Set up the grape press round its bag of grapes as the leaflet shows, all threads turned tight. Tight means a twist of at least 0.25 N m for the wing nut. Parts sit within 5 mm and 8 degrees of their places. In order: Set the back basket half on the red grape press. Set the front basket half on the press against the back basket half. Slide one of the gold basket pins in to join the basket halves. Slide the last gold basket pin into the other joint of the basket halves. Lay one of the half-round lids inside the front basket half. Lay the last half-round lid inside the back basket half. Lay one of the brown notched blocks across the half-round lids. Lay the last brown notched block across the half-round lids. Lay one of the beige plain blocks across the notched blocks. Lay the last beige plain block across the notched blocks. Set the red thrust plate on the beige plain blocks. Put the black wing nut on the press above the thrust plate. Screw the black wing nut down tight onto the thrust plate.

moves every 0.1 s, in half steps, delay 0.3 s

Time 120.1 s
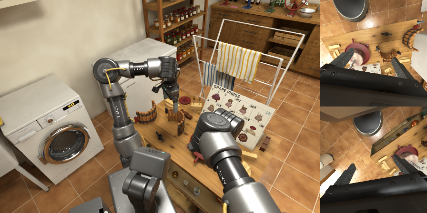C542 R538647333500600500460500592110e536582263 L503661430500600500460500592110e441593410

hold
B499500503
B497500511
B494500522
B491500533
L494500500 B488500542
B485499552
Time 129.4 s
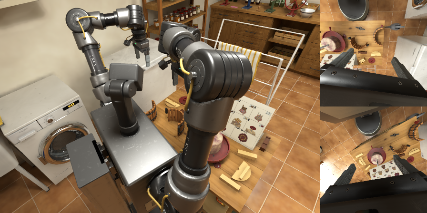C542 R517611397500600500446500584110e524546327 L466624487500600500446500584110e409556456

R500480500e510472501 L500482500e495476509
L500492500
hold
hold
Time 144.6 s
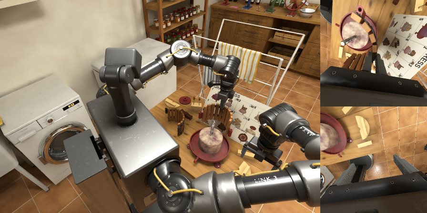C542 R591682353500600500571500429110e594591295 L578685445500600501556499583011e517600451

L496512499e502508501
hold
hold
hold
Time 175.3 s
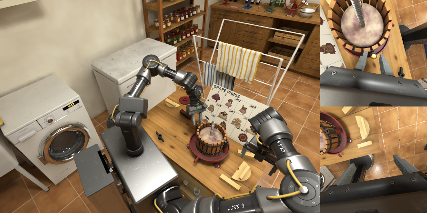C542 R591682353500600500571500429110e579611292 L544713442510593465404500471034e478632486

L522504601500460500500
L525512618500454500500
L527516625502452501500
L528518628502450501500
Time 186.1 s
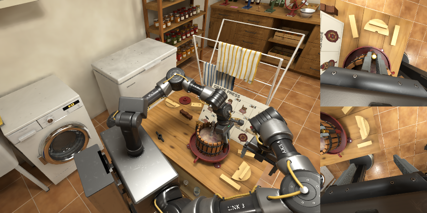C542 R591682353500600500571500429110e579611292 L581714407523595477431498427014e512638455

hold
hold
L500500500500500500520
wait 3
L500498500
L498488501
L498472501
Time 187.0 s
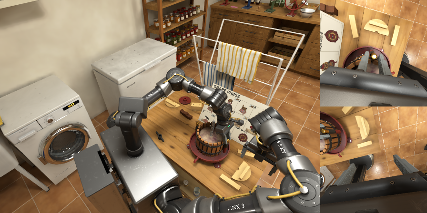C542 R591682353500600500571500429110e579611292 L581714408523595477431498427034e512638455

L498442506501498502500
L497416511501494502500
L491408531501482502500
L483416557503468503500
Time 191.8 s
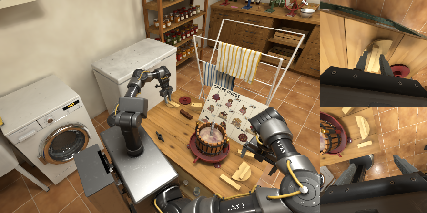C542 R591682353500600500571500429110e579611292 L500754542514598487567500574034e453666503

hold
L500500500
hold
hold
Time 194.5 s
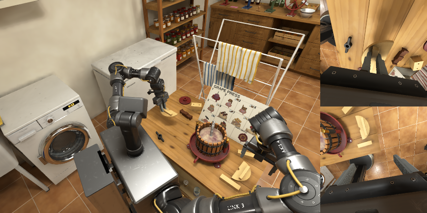C542 R591682353500600500571500429110e579611292 L492722479514598489568499574015e423648501

L548454389e594434478
L561454395e605434469
L570454398e611436458
L579456405e609442449
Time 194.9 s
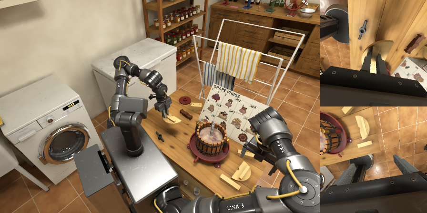C542 R591682353500600500571500429110e579611292 L497714458514598489568499574015e434639500

L585458411496502499500e608456445
L590460414e606466440
L594462416
L596472422
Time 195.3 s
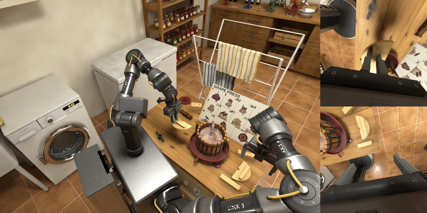C542 R591682353500600500571500429110e579611292 L514703436514598488568500573015e462623488

L604488431
L599514455500500500500
L588542485
L563552506
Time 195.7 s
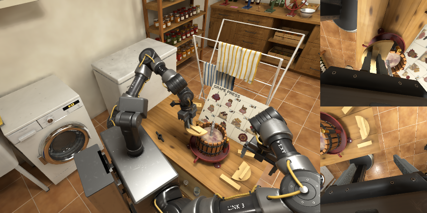C542 R591682353500600500571500429110e579611292 L532697421514598487568500573015e478619477

L537542517
L516526515e507514504
L506512508
hold
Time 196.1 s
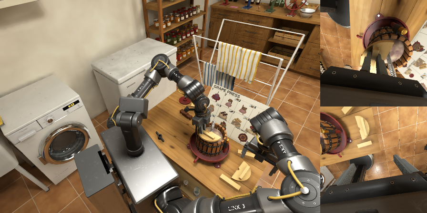C542 R592682353500600500571500429110e579611292 L548705418513598487568501573015e494624469

hold
hold
L499500502
hold
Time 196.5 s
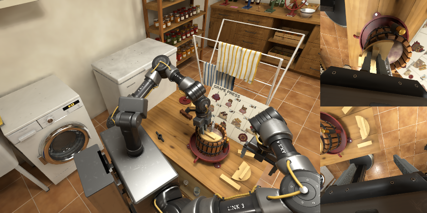C542 R591682353500600500571500429110e579611292 L550708420514598487568500573015e495626469

hold
hold
hold
L502500501
L505502504
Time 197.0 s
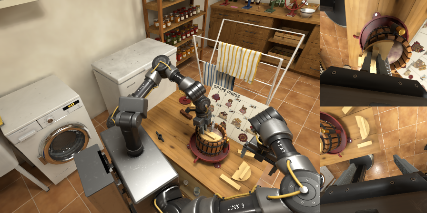C542 R591682353500600500571500429110e579611292 L550708420514598487568500573015e495626469

L507502506
L508502507
L507504504501500498500
L504508501
L500510500
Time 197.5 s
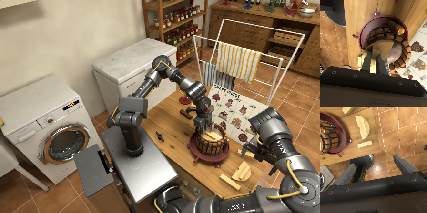C542 R591682353500600500571500429110e579611292 L551708421514598487568500573015e495626469

L500510500
L500510500
L500510500
L498510499
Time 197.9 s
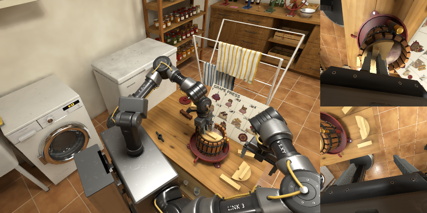C542 R591682353500600500571500429110e579611292 L552710421514598487568499573015e496627469

L498512499
L500512500
L500510500
L500510500
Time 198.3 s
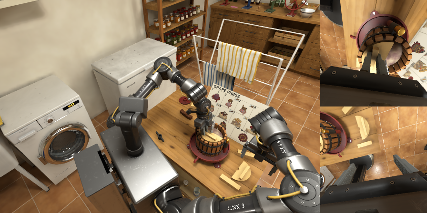C542 R591682353500600500571500429110e579611292 L552712421514598487568499573015e497629470

L500510500
L500510500
L500510500
L500512500
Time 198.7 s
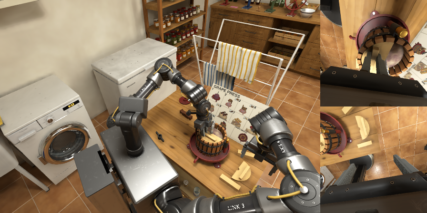C542 R591682353500600500571500429110e579611292 L552715421514598487568499573015e497631470

L498512499
L498508499
L500504500
hold
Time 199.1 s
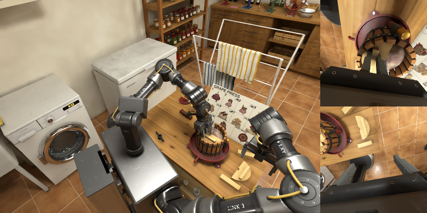C542 R591682353500600500571500429110e579611292 L552717421514598487568499573015e498632470

hold
hold
L500500500
hold
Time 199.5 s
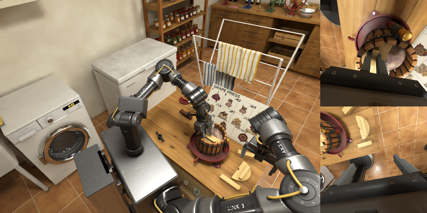C542 R591682353500600500571500429110e579611292 L552718421514598487568500573015e498633470

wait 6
R503516505501500498460e499500502 L500500500500500500510
R505534512502500499460e505506506 L500498500500500500509
R510562522503500497460e524528511 L500484500
R516586532506500495460e538548518 L499468504
R518608537508500494460e544560526 L497452524501500502500
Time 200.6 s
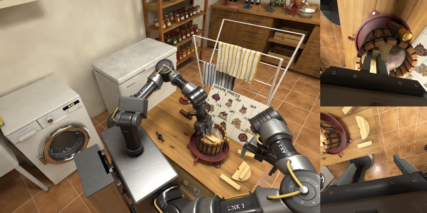C542 R592683353500600500571500429110e579611292 L552718421514598487568500573019e498633470

R520616539508500494462e543566532 L491444552505502506500
R520620544509500492500e540570539 L484452589510504509500
R520620546509500492500e535572542 L478474616511506512500
R520622546509500492500 L475492632512506514500
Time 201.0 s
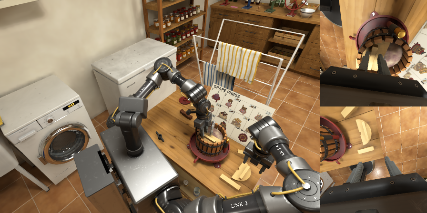C542 R595700359503600503571500429055e585619296 L551712423514598488568500573024e496629470

R520620544509500492500 L475502632514504515500e476486510
R520612539509500492500 L474506634516504515500e482476497
R517596532507500492500 L475510632516506515500e491482495
R511570524 L473518632517506513500
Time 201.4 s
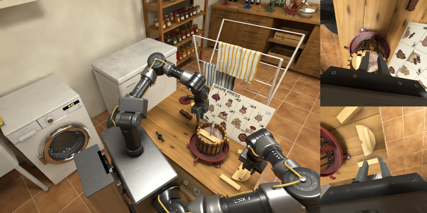C542 R599725368508599508571500429032e593634305 L547705445506600494571500570024e488624474

R507542517503500497500 L474532628515506513500
R505522510503500497500 L478558616513504512500
R503510503 L482582601514504510500
L487604578512504508500
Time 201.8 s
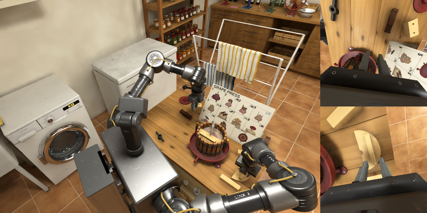C542 R602746375512598512571500429032e597648313 L542707473495600505574500568024e485621474

L490618553509504505500
L495618532e517584526
L497608518e513590527
L498584508502500501500e509572517
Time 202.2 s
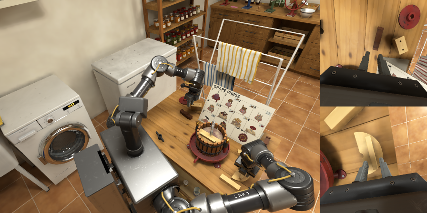C542 R603749376514598513571500429032e598650314 L538723494488598513576501565024e489632478

R500500500 L499554502
L501526498
hold
hold
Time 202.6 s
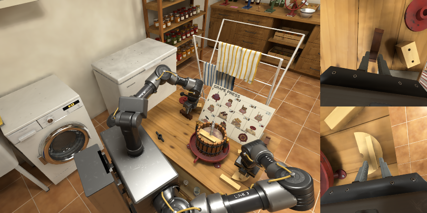C542 R603749377514598513571500429032e598650314 L537745499486598515576501565024e492649483

hold
hold
R498504499
R494508498
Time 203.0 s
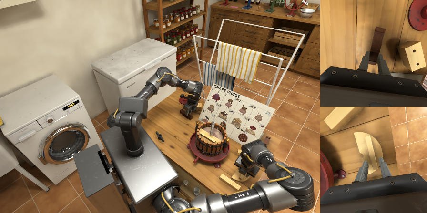C542 R603749376514598514571500429032e598650314 L537749499486598515576501565024e493651483

R495510496
R497510497500498500500
R501512498
R500512500
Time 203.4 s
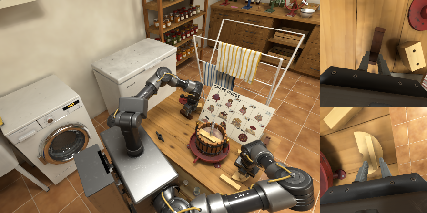C542 R602750376514598513571500429032e598651314 L537748499486598515576501565024e493651483

R500512500
R498510499
R498510499
R500510500
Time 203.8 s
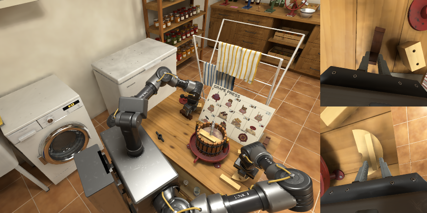C542 R602752376513598514571500430032e598653314 L537748499486598515576501565024e493651483

R500508500
R500504500
hold
hold
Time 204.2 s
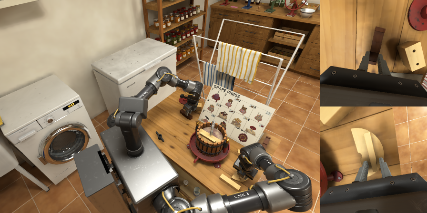C542 R602754376513598513571500430032e598654315 L537748499486598515576500565024e493651483

R500500500500500500468
hold
hold
hold
hold
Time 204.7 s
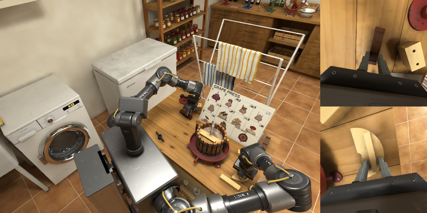C542 R602755376513598513571500430031e598655315 L537748499486598515576501565024e493651483

hold
R500496500
R500482500
R499462502
R502434509500494500500
R504412522500486500500e485438502
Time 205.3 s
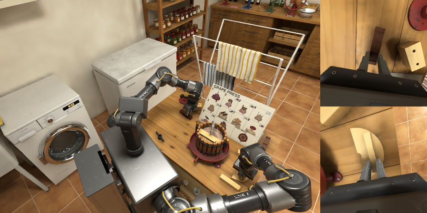C542 R602755376513598513571500430015e598654315 L537749499486598515576501565024e493651483

R508402548500474500500e479434521
R512400572500460500500e473438540
R516410593500446500500e469450562
R516420605500438500500e464460579
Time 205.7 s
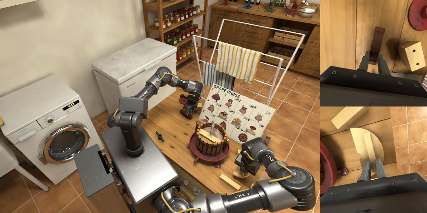C542 R602743378513598514574500433015e597646314 L537748499486598515576501565024e493651483

R508428611500434500500e457468594
R498430610502430501500e448468597
R483428606502426501500
R466424600502424499500
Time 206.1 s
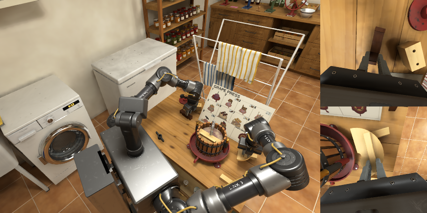C542 R606722399505598518595500470015e588634331 L537749499486598515576501565024e493651483

R445426594502424499500
R432432582501426498500
R420450564500430500500
R416478542500440500500
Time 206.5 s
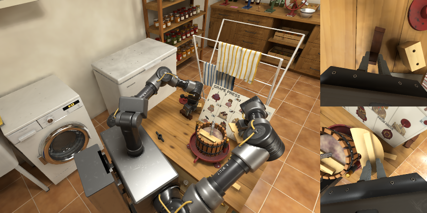C542 R602708419496598519599501517015e577629347 L537749499486598515576501565024e493651483

R423516512502454501500
R437544487501472502500
R458546479501486502500
R476534482
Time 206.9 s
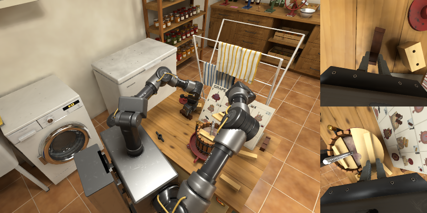C542 R586698433488598514578500563015e563625361 L537749499486598515576501565024e493651483

R488518490500498500500
R493508494
hold
hold
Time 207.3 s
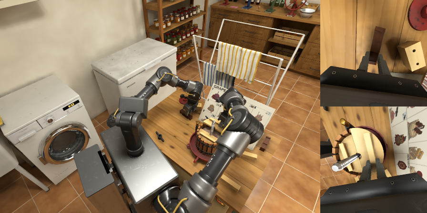C542 R576706430486598513569500573015e566624358 L537748499486598515576501565024e493651483

hold
R500500500
hold
hold
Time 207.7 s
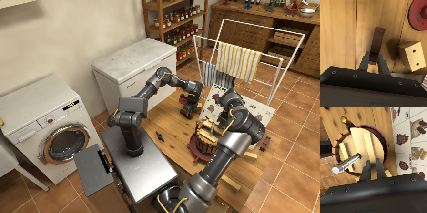C542 R576708429486598513568500573015e567624357 L537749499486598515576501565024e493651483

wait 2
R499500498
R495500494
R496500493
R496500493
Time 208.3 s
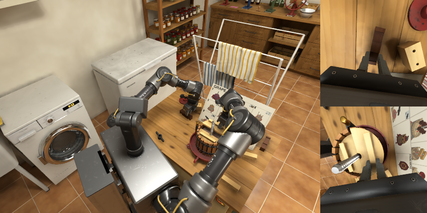C542 R576708429486598513568500573015e567625357 L537749499486598515576501565024e493651483

R496500493
R496500493501498502500
R497504495
R499510498
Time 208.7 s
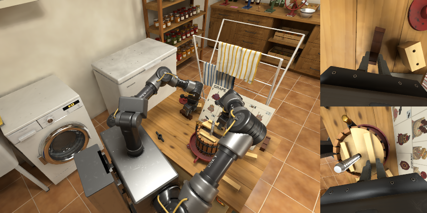C542 R575708428486598513568500573015e568624356 L537749499486598515576501565024e493651483

R500512500
R500510500
R500510500
R501510498
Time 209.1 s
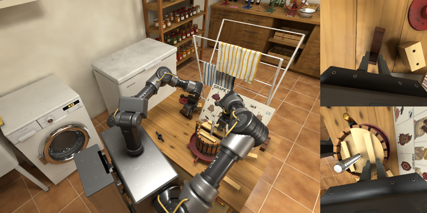C542 R574710427485598513568500574015e569625355 L537749499486598515576501565024e493651483

R501510498
R500510500
R498512499
R498512499
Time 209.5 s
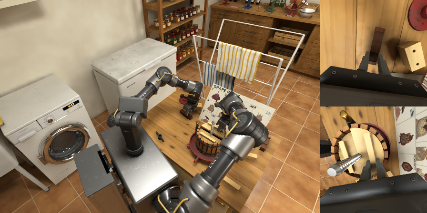C542 R574712427485598513568500574015e569626355 L537749499486598515576501565024e493651483

R500510500
R500510500
R500510500
R498510499
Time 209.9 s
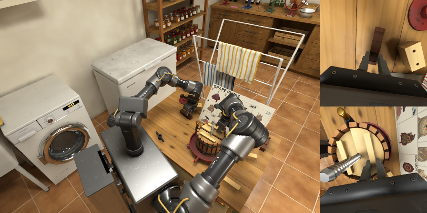C542 R574715427485598513568500573015e570628356 L537749499486598515576501565024e493651483

R500510500
R500510500
hold
R498504499
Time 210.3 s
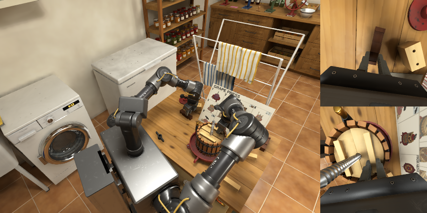C542 R574717427485598513568500574015e571629356 L537749499486598515576501565024e493651483

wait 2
R500500500
hold
R500500500500500500500
hold
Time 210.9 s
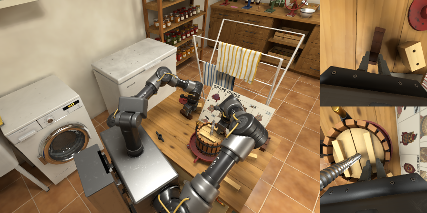C542 R574718427486598513568500573015e571629356 L537748499486598515576500565024e493651483

hold
hold
hold
hold
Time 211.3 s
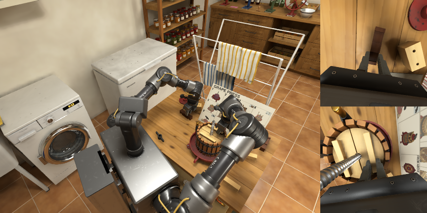C542 R574718427486598513568500574015e571629356 L537749499486598515576501565024e493651483

R500500500500500500510
R500500500500500500509
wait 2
R500496500
R498484499
R501468496500502500500
R513450491501510502500
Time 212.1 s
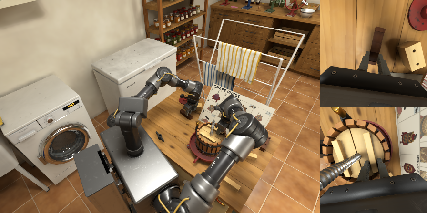C542 R574718428486598513568500574024e571629356 L537749499486598515576501565024e493651483

R532440483503520503500
R562452468508538507500
R586470457512552508500
R605492450514562508500
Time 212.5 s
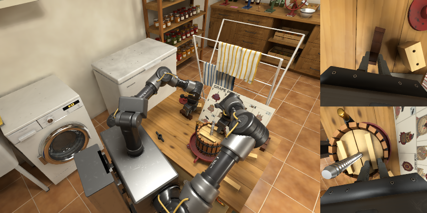C542 R576710427485598515571500570024e571624352 L537749499486598515576501565024e493651483

R616502454517566507500
R621506465519570506500
R627506482520572504500
R629508503519572499500
